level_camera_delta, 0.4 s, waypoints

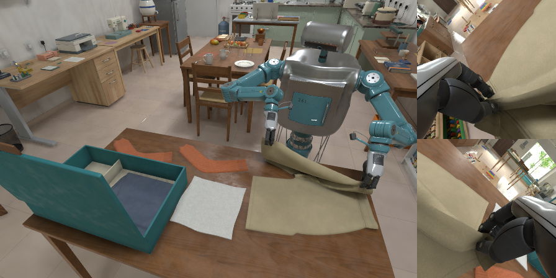R 263 644 826, -4 99 -13, -31 -14 -94, 0, tips 15 44 122, 25 56 125, 5 57 125. L 596 694 608, 0 100 0, 31 0 95, 0, tips 17 -42 123, 22 -56 126, 3 -50 123. Base. Camera 1592, -1 60 80, 100 2 0

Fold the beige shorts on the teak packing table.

R500500500t503524487i495480490m500490495 L504500512500500500501t503472486i497521490m501507497 B511502500
